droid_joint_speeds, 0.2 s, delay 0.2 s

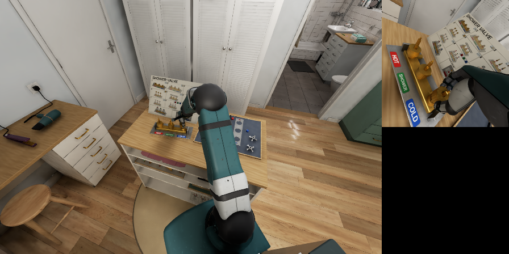R joints 7 43 95 6 -1, 675 -60 88, -1 -1 -100, 99 -10 -1, 33, tips 15 22 124, 24 69 125, 7 70 125. Torso joints 659. Base. Head -21 46. Camera -10 144 774, 66 -25 -71, -37 -93 -1

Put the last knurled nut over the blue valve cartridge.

[0.00, 0.03, 0.00, -0.03, 0.00, 0.81, -0.004, -0.047, 0.014, 0.006, 0.025, 0.008, 0.001, 0.022, 0.009, -0.001, 0.000, 0.000, 0.00, 0.00, 0.00]
